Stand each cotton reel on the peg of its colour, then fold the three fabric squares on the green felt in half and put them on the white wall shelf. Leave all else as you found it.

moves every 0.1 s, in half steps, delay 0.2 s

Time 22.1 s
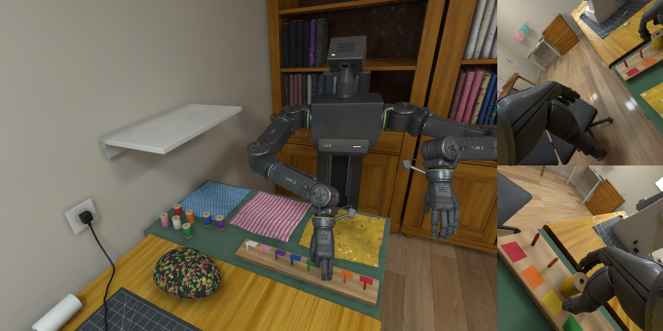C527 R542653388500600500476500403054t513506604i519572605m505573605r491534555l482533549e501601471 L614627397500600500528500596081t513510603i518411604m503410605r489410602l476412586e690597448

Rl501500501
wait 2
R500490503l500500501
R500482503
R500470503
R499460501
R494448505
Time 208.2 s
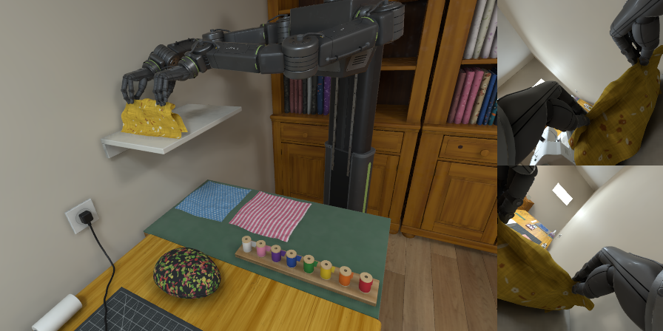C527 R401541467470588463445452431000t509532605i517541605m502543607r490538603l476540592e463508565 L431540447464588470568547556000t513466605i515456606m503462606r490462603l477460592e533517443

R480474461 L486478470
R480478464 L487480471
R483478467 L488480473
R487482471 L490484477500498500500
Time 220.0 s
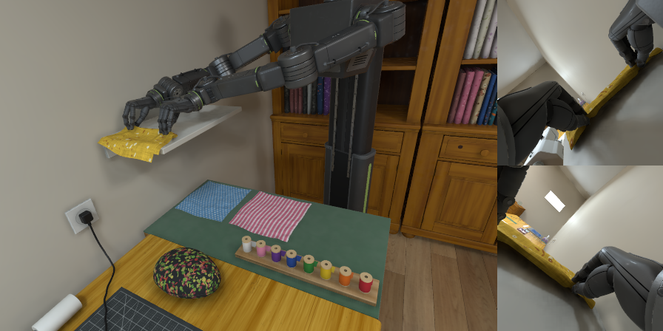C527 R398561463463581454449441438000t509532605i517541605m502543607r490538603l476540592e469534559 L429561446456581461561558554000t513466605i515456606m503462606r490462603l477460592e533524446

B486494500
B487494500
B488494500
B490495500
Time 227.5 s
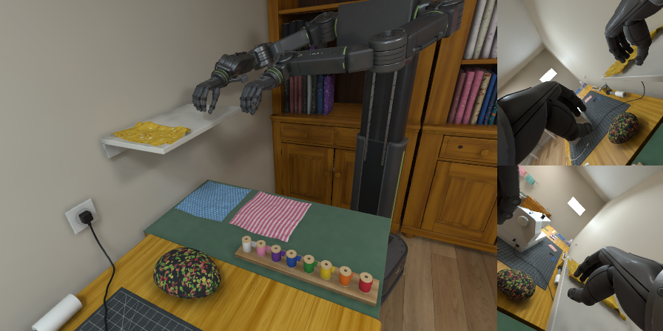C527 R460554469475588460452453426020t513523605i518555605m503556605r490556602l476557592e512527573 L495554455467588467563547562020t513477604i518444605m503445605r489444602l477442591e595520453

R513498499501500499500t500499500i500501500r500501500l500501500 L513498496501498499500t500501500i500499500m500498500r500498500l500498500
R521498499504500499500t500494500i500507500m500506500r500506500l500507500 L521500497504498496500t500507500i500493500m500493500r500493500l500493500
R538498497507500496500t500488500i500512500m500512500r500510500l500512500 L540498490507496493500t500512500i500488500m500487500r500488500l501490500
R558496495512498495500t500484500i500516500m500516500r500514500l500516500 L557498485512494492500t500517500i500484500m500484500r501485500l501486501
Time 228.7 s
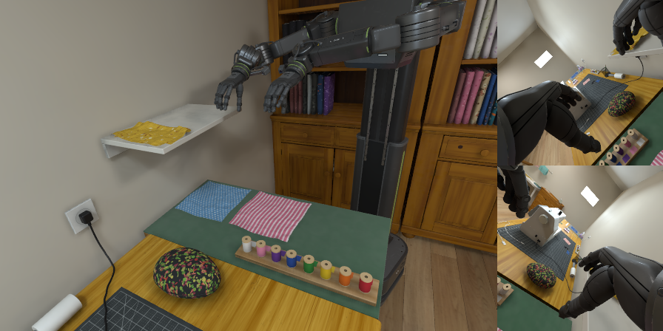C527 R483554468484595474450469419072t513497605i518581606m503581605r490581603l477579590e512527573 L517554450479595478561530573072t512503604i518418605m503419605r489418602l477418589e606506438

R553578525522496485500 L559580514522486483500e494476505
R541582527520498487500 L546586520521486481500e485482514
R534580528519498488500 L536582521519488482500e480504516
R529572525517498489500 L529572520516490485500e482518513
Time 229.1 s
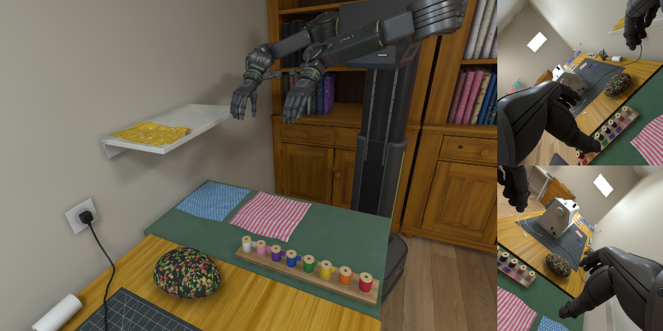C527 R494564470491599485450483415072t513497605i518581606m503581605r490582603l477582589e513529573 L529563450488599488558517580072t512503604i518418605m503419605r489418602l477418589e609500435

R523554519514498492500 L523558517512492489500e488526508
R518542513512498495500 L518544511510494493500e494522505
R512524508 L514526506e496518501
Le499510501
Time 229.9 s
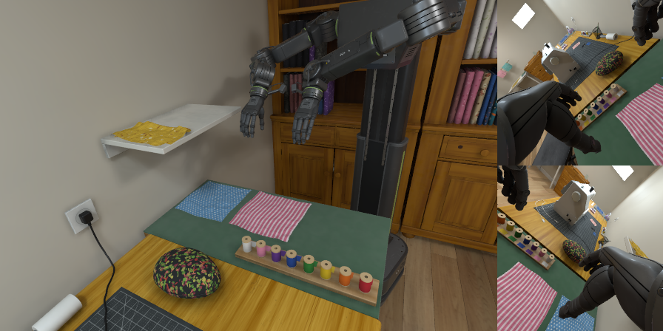C527 R500579476498600498451497413072t513497605i518581606m503581605r490582603l477582589e514532573 L536578455499600499552501585072t512503604i518418605m503419605r489418602l477418589e607503437

hold
hold
R501498499 L501500499
L500500500
R501498499
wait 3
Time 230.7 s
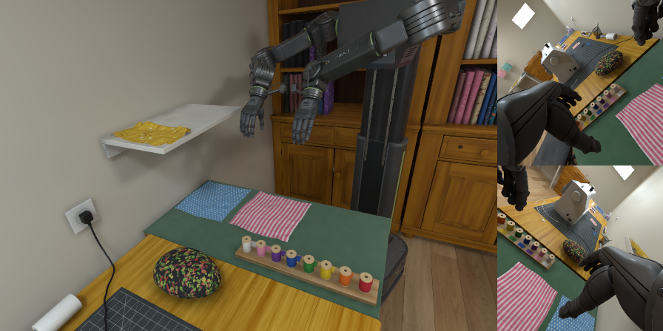C527 R499579476499600498451498413072t513497605i518581606m503581605r490582603l477582589e514532573 L535579455499600499552501585072t512503604i518418605m503419605r489418602l477418589e607503437

R503500500 L503500500
R503506500e500510497 L503506500e499508501
R503516500e500520497 L503516500e499518501
R503530500e500532497 L503530500e499532501
R503540500e500544497 L503540500e499544501
R503552500e500554497 L503552500e499556501
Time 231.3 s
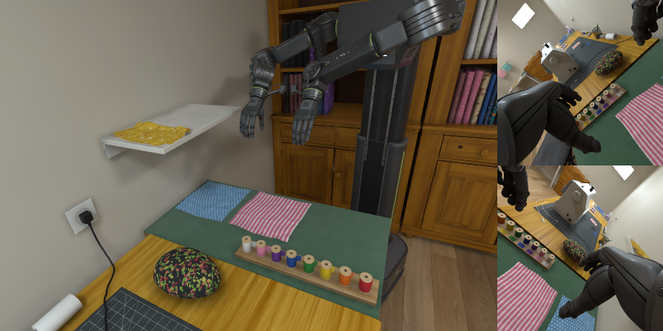C527 R499580476499600498451498413072t513497605i518581606m503581605r490582603l477582589e514533573 L535580455499600499552501585072t512503604i518418605m503419605r489418602l477418589e607504438

R503564500e502562496 L503564500e499566501
R503568500e502564496 L503568500e497568503
R503568500e502564496 L503568500e497568503
R503564500e502564496 L503564500e499566501
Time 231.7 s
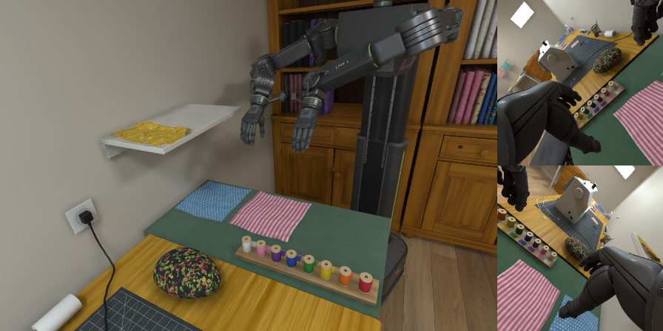C527 R499587476499600498451498413072t513497605i518581606m503581605r490582603l477582589e514541573 L535587455499600499552501585072t512503604i518418605m503419605r489418602l477418589e607511438

R504560502e500562497 L503560500e499564501
R504560502e500562497 L503560500e499564501
R503560500e500562497 L503560500e499564501
R503560500e500562497 L503562500e499564501
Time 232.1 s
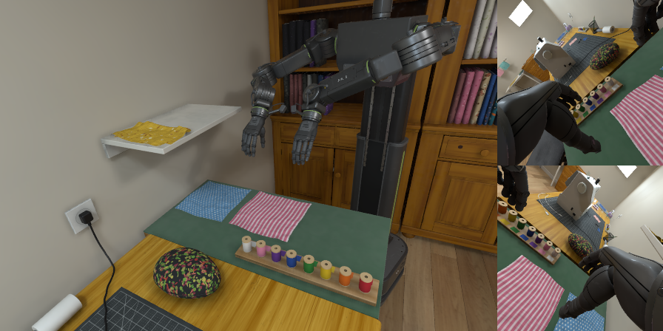C527 R499599476499600498451498413072t513497605i518581606m503581605r490582603l477582589e514553573 L535599455499600499552501585072t512503604i518418605m503419605r489418602l477418589e606524438

R503562500e502564496 L503562500e499564501
R503558500e500562497 L503560500e499562501
R503560500e500562497 L503560500e499564501
R503560500e500562497 L504560502e499564501
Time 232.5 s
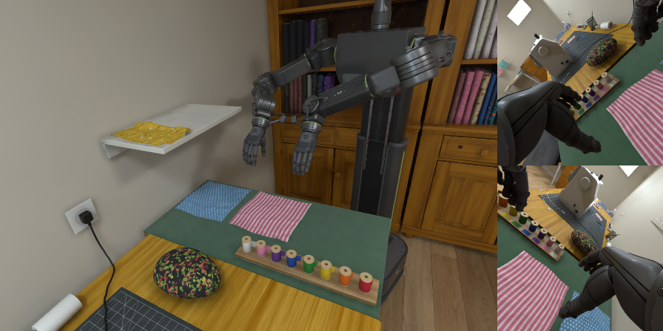C527 R499608476499600498451498413072t513497605i518581606m503581605r490582603l477582589e514562573 L535608454499600499552501585072t512503604i518418605m503419605r489418602l477418589e606533438

R503558500e500562497 L504558502e500562500
R501558501e500562497 L503558500e500562500
R503558500e500562497 L503558500e499562501
R503558500e500562497 L503558500e499564501
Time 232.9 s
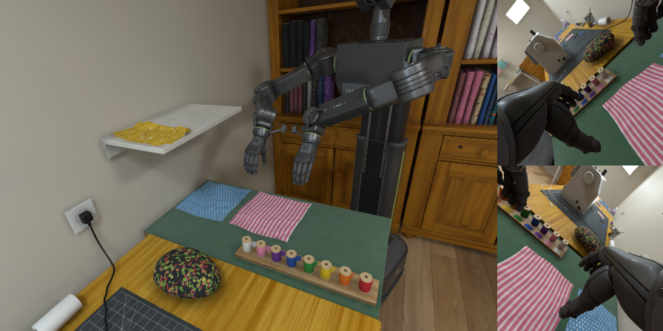C527 R499616476499600498451498413072t513497605i518581606m503581605r490582603l477582589e514569572 L535616455499600499552501585072t512503604i518418605m503419605r489418602l477418589e606540438

R503560500e500562497 L503560500e499564501
R503562500e500562497 L503562500e499566501
R503562500e500562497 L503562500e499564501
R503560500e500562497 L503560500e499564501
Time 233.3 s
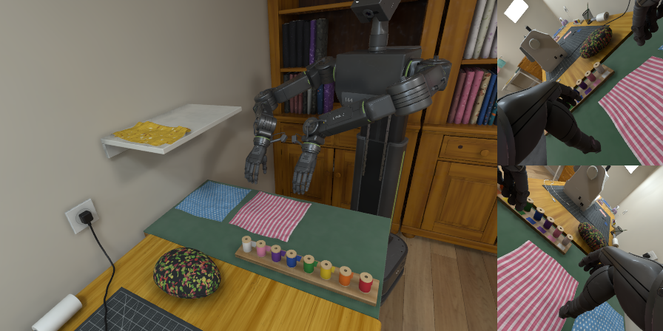C527 R499627476499600498451498413072t513497605i518581606m503581605r490582603l477582589e514581572 L535627455499600499552501585072t512503604i518418605m503419605r489418602l477418589e606552438

R503558500e500562497 L503558500e499562501
R503556500e500562497 L503558500e499562501
R503554500e500560497 L503554500e500560500
R503546500e499556499 L503546500e500554500
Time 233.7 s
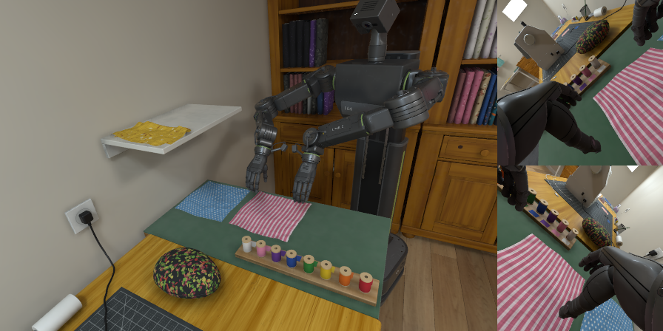C527 R499635476499600498451498413072t513497605i518581606m503581605r490582603l477582589e514588572 L535635455499600499552501585072t512503604i518418605m503419605r489418602l477418589e606559438

R501536501e499544499 L503536500e500544500
R501522501e499530499 L503524500e500530500
hold
R503504500 L503504500
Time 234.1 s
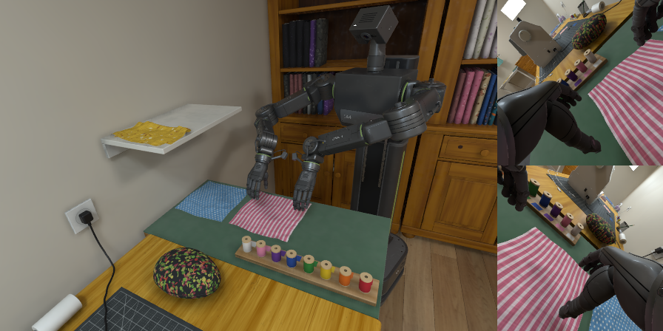C527 R499643476499600498451498413072t513497605i518581606m503581605r490582603l477582589e514596572 L535643455499600499552501585072t512503604i518418605m503419605r489418602l477418589e607567438

hold
hold
R498506504 L497504503
R493512507 L493512507
R485522514 L484522512
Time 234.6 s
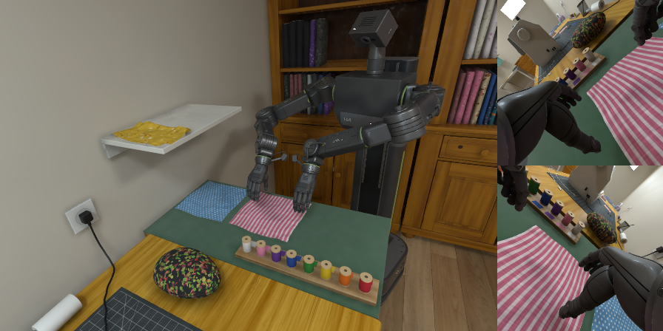C527 R499644476499600498451498413072t513497605i518581606m503581605r490582603l477582589e514598573 L535644455499600499552501585072t512503604i518418605m503419605r489418602l477418589e607569437

R478530517 L478530517
R472538523 L474538522
R471542524 L469542523500500500500
R472546523 L472546523
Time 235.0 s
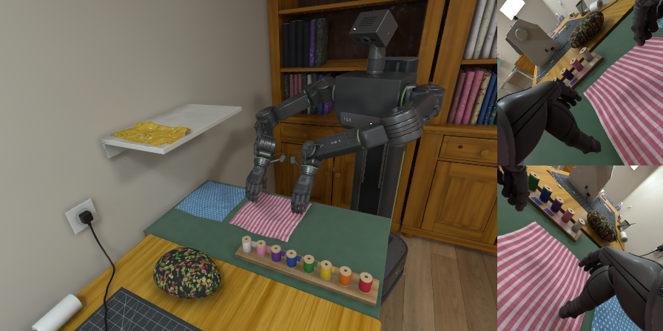C527 R497648477499600498451498413072t513497605i518581606m503581605r490582603l477582589e514599574 L533648456499600499552501585072t512503604i518418605m503419605r489418602l477418589e604572440

R474548519 L475548520
R481552515 L482552513
R490552509 L490552509e483534526
R497546506 L496546504500500500500
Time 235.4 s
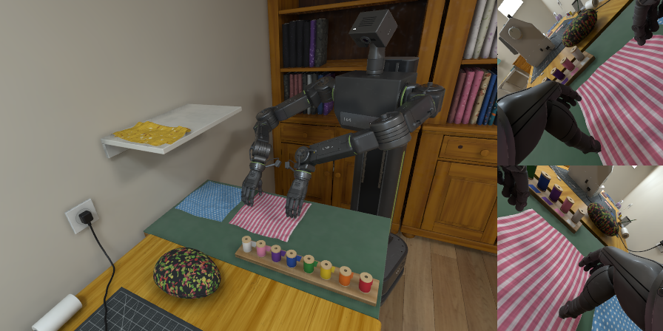C527 R492655481499600498451498413072t513497605i518581606m503581605r490582603l477582589e515601576 L528655460499600499552501585072t512503604i518418605m503419605r489418602l477418589e599578445

R500536503 L500536503
R501522501
hold
R503504500
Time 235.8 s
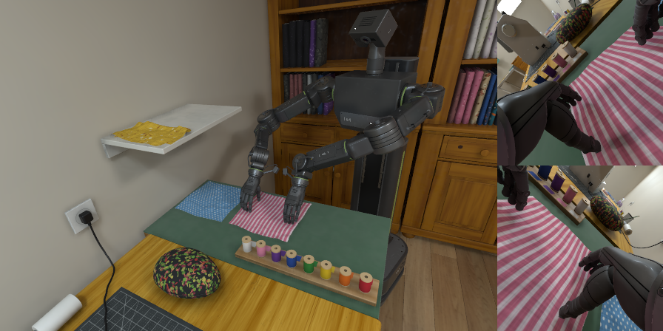C527 R491661482499600498451498413072t513497605i518581606m503581605r490582603l477582589e516603576 L527661460500600499552501585072t512503604i518418605m503419605r489418602l477418589e598581448

hold
hold
hold
R503506500t500504500i500495500m500494500r500496500l500496502 L503508500t500494500i499506500m500506500r500506500l500505502
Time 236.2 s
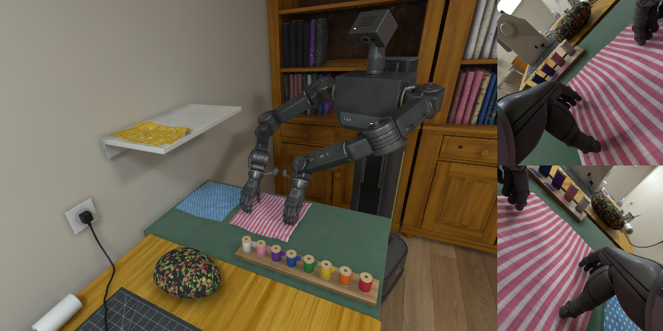C527 R491663482499600498451498413072t513497605i518581606m503581605r490582603l477582589e517604575 L527662460500600499552501585072t512503604i518418605m503419605r489418602l477418589e598582448

R503510500t500510500i500490500m500489500r500490500l500490503 L504514499499500501500t500489500i499512500m500511500r500512500l500510503
R503512500t500510500i500489500m500488500r500489500l500489503 L504514499t500488500i500512500m500512500r500512500l500510502
Rt500511500i500489500m500488500r500489500l500492501 Lt500489500i500512500m500512500r500512500l500507501
Rt500512500i500494500m500495500r500494500l500495500 Lt500489500i500505500m500505500r500505500l500505500
Rt500505500i500496500m500495500r500495500l500496500 Li500505500m500505500r500505500l500505500
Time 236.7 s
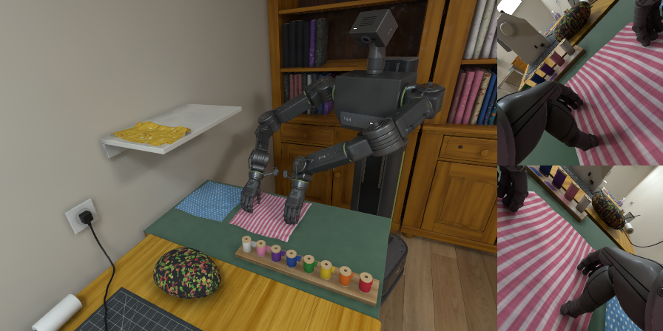C527 R491663482499600498451498413057t512501604i518571606m503570605r490572603l477572592e517604575 L527664461499600499552501585054t513496604i518430605m503430605r489430602l477429592e598583448

Rt501508500i500497499r500493500l500493500 Lt501483499i500507499m500503499r500505500l500506500
Rt502526498i500488498m500493498 Lt502467494i500515497m501508498l500505500
Rt503543491i499480495m500489497 Lt504454486i499521494m501512497r500504500l500504500
Rt504548488i499480495m500488497r500497499l500497500 Lt505456484i499519494m500512497r500505500l500505500
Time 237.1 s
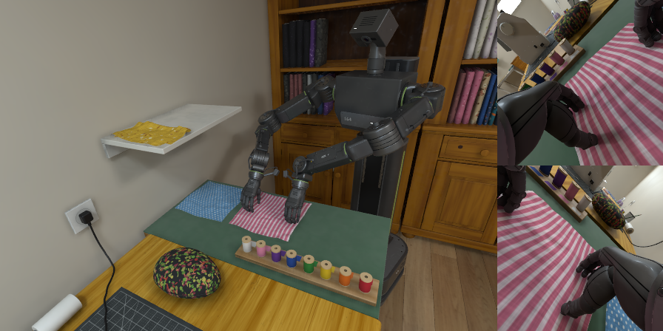C527 R491664482499600498451498413052t512501604i518565605m503566605r490564603l477565592e517604575 L527664461499600499552501585044t512494605i518438605m503436605r489437602l477435592e598583448

Rt504543486i500484495m500488498r500494499l500494500 Lt502482492i500511497m500511498r500510500l500510500
Rt499483504i501515504m500508503r500503500l500503500 Lt500498500i500507499m500507500r500510500l500510500
Rt498473506i501518504m500512504r500506500 L503500500t499505503i501504501m500502502r500509500l500509500
Rt498469506i500521504m500515504r500506500 Lt499507504i500502501r500506500l500506500
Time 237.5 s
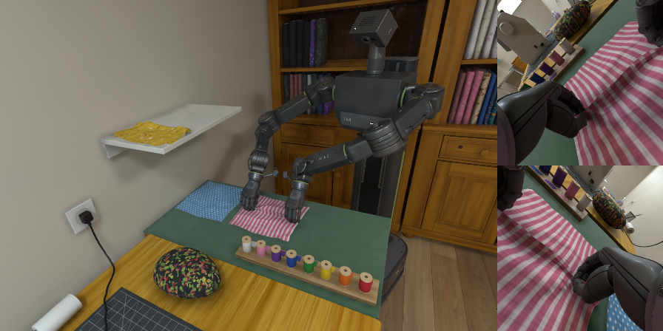C527 R491664481499600498451498413000t514538598i517548602m503553602r490558602l477560592e517605575 L527664460499600499552502585000t514462598i517450602m504449602r489445602l477443592e598584448

Rt499481503i500518502m500512502 Lt499508504m500501502r500505500l500505500
Rt499484501m500508501 L501504501t499512504i500492502m500494502r500495500l500496500
Rt500485501i500501500 Lt499516503i501484502m500487502r500486500l500490500
Rt500484500i500494499 Lt499521502i501479501m500482501l500485500
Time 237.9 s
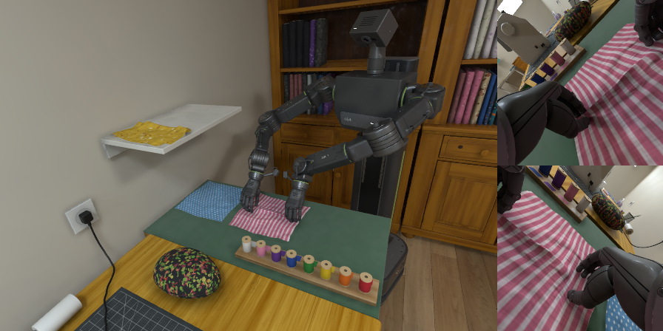C527 R491663481499600498451497413036t513520604i518570606m503566606r490564602l477565592e517604575 L527664460499600498552502585004t514468602i517452603m504451604r489453602l477451592e598583448

Rt500484501i500492499m500502500 Lt499522502i501479501m500482501r500489500
Rm500501500 Lt499521501i500485500m500487500l500493500
Rt500484501m500499500 Lt500520501i500491500m500492500
Rm500497500 Lt500520500i500502500
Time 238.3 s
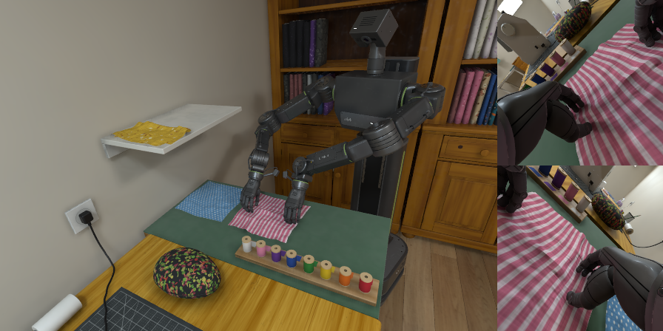C527 R491663481499600498451497413037t513517604i518565605m504568606r490564602l477565592e517604575 L527664460499600498552502585032t513478603i518432605m504434605r489438602l477437592e598583448

Rm500496499 Lt499519500i500508500m500499500
Rt500484500 Lt499519500i500509500m500505500
Rm500498499 Lt499516501i500507500m500507501
Rm500499500 Li500506500m500506501
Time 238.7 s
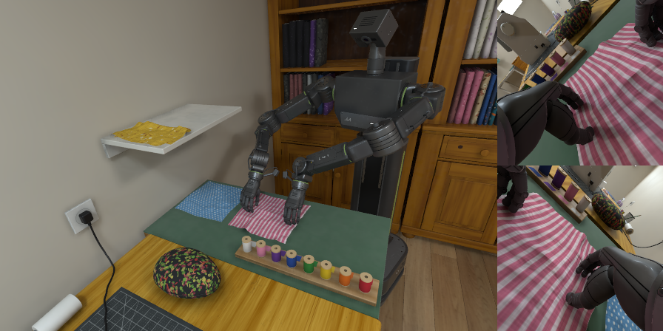C527 R491663481499600498451497413036t513516604i518564605m504565605r490564602l477565592e517604575 L527664460499600499552502585043t513485603i518431605m504429605r489436602l477435592e598583448

Lm500504500
Li500501501m500504500
Lt500511500i500499500m500504499
Rt500484500i500503500m500502500r500503500l500503500 Lt500511501m500502500
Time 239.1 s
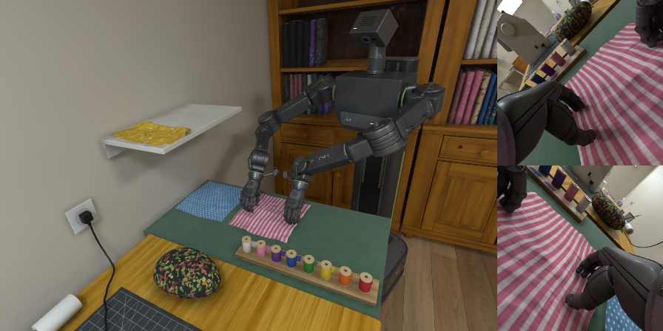C527 R491663481499600498451498413037t513514604i518564605m504564605r490564602l477565592e517604575 L526664459499600499552502585039t513488604i518438605m504435605r489436602l477435592e598583448

R503504506t500481499i500505500m500505500r500505500l500505500 L504502504501500499500t500510501m499500500
R503498506t500480499l500505500 L504496504503500497500m500499500
R501496504501500499500 L504494504t500510500
R503496503t500484498i500505500m500505500r500505500l500503500 Lt500511499i500496500m500496500r500497500l500496500
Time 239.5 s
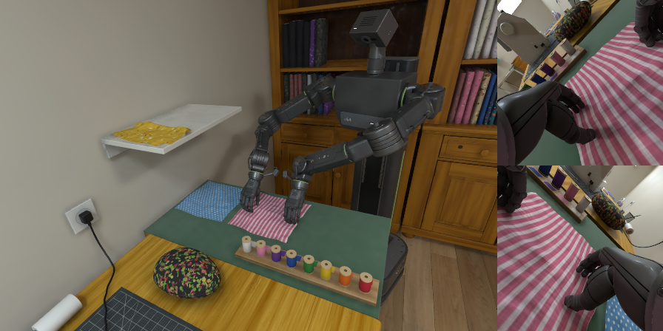C527 R491663481499600498451498413045t513509605i518567605m504567605r490568602l477569592e517604575 L527663460499600499552501585038t513487605i518437605m503437605r489436602l477435592e598583448

R500494494t500487497i500509500m500509500r500509500l500508498 L497494494t500511498i500491500m500491500r500491500l500490500
R496496484t500501500 L489496483t500506499i500487500m500487500r500487500l500487498
R494498481t500509501 L488498478t500501500
R495498486t500512502r500502500 Lt500497500i500494500m500494500
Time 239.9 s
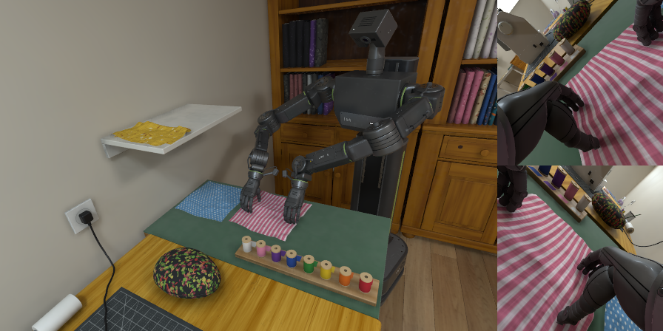C527 R491663481499600499451499413073t513489602i518574605m503575605r490575602l477575591e517604575 L526663460500600500552500585058t513501604i518431605m503431605r489430603l476428592e598583448

Rl500501500
hold
hold
hold
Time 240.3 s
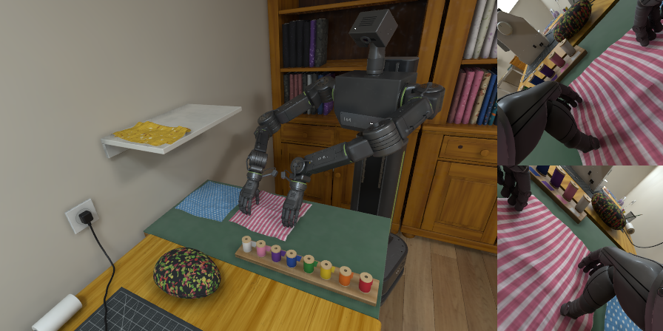C527 R490663479500600499451499413064t512500604i518577605m503578605r490578602l476579590e517604572 L525663457500600500552500585064t513499604i518423605m503423605r489423602l477421590e598583448

R503500500
R503502500 L503502500
R503502500
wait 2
R503494500t500501500i500499500m500499500r500499500l500499501 L503496500t500499500i500501500m500501500
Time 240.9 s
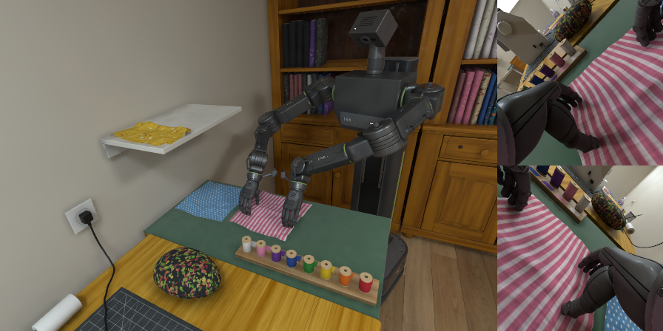C527 R490663479499600499451499413064t512501604i518577605m503578605r490578602l476579590e517604572 L525663457500600500552500585064t513499604i518423605m503423605r489423602l477421590e598583448

R503490500 L503490500
R503486503499502501500 L501488501500502500500
R504486507t500498500i500502500m500502500r500502500l500502499 L500488506t500502500i500498500m500498500r501498500l500499500
R505490512499504501500t500493500i500508500m500508500r500508500l500507497 L498490510500504500500t500507500i500492500m500492500r501493500l500494497
R505492517500504500500t500488499i500512499m500513500r500512500l500511495 L498492515500504500500t500512499i500489499m500487500r500488500l500491496
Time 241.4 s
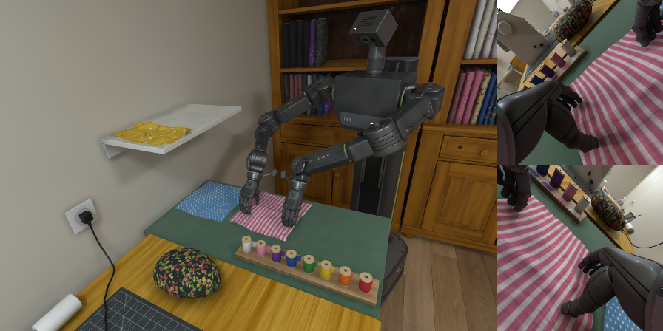C527 R490662479499600498451498413062t513501604i518576605m503577605r490577602l477577591e517604572 L525662457500600500552500585062t512498604i518423605m503423605r489423602l477421590e598583448

R508496520500506500500 L498496515499506501500l500493497
R508496520500506500500i500505499r500506500 L499498517499506501500i500495499l500494497
R508500520500506500500r500502500 L498500515499506501500
R506500516 L499500514
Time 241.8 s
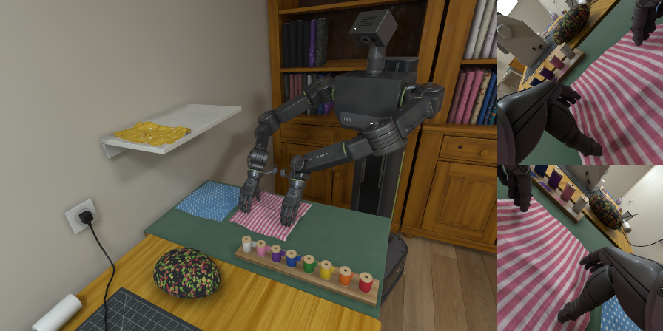C527 R490661481499600498449498414080t512491604i518587604m503588605r490588602l477586587e516604575 L524661459500600500554500584081t512509603i518413605m503412605r489412603l477415587e598582448

R505502512500504500500 L500502511500504500500
R504502507 L501504507
R504504504 L501504504e497500506
R503506503 L501504501e493500507
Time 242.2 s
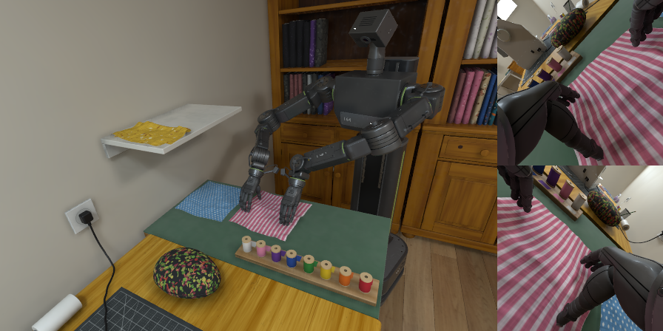C527 R491662484499600498446498416080t512489603i518589604m503590605r490590602l477587586e517604578 L524662462500600499556501583081t512510603i518411604m503410605r489410602l477412586e597583449

R504506502e499498496 L501506501
R503506500 L503506500
R503506500 L503506500
R503506500 L504506499
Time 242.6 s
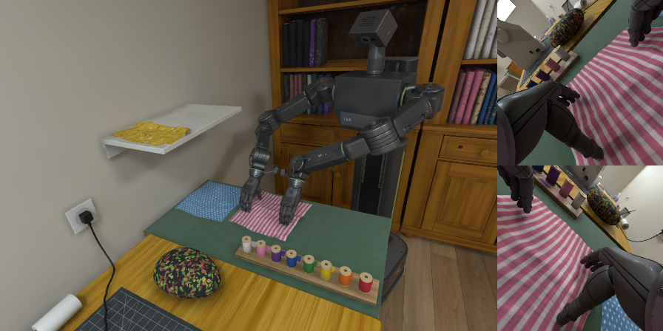C527 R491663484499600498446498416080t512489603i518589604m503590605r490590602l477587586e517604578 L523662462500600499557500582081t512510603i518411604m503410605r489410602l477412586e596583450

R503506500 L501506499
R503506500 L501506499
L503506500
R503506500 L503506500
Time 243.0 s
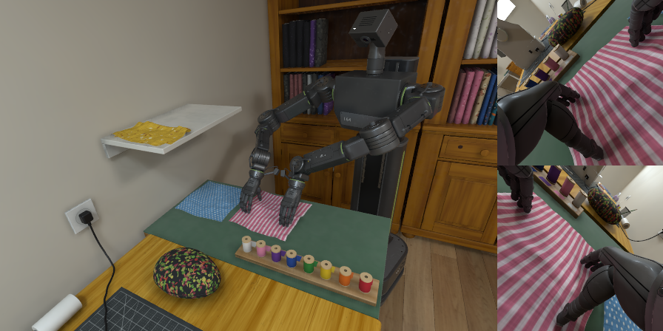C527 R491664484499600498446498416080t512489603i518589604m503590605r490590602l477587586e517604578 L524664462500600499557500582081t512510603i518411604m503410605r489410602l477412586e596583450

hold
hold
hold
hold
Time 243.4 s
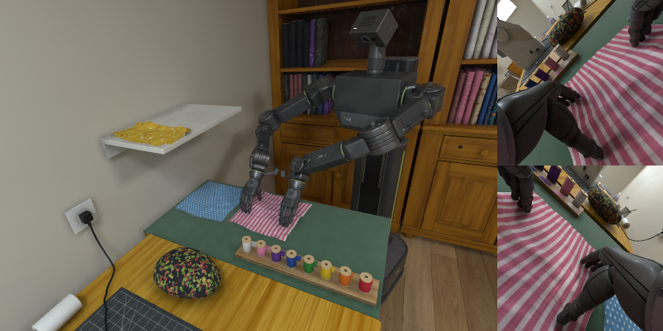C527 R491664484499600498446498416080t512489603i518589604m503590605r490590602l477587586e517604577 L523664462500600499557501582081t512511603i518411604m503410605r489410602l477412586e596584451

Lm500500501
Rt501501500
Rm500499501
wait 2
L503506500
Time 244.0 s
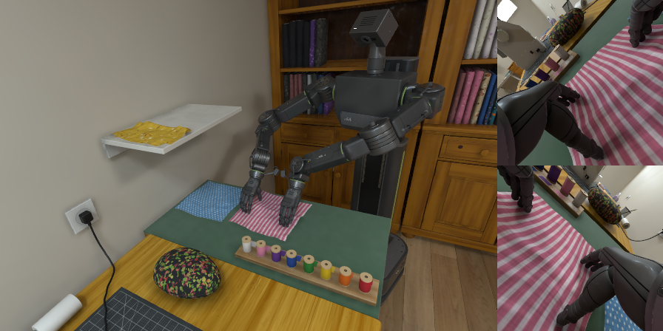C527 R491664484499600498446498416080t512489603i518589604m503590605r490590602l477587586e517604577 L523664462500600498557502582081t512511603i518411604m503411605r489410602l477412586e596584451

R501506499501500499500 L503506500501500501500
hold
Rt502502501
hold
Lt501500500
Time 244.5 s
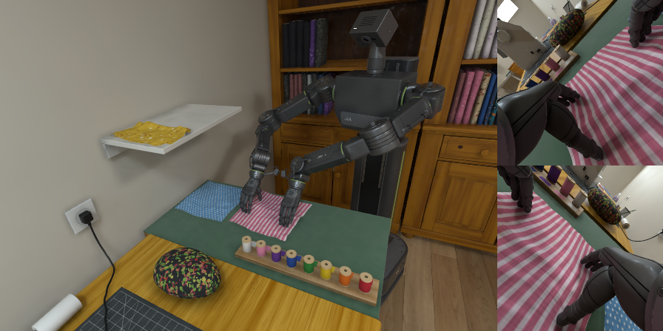C527 R491664484499600498446497416080t512488603i518589604m503590605r490590602l477587586e517604577 L523664462499600498557502582081t512511603i518411604m503410605r489410602l477412586e596584451

Rt502503500
Rt502504500 Lm501499500
Rt502504501
Rt501504501
Rt501505501
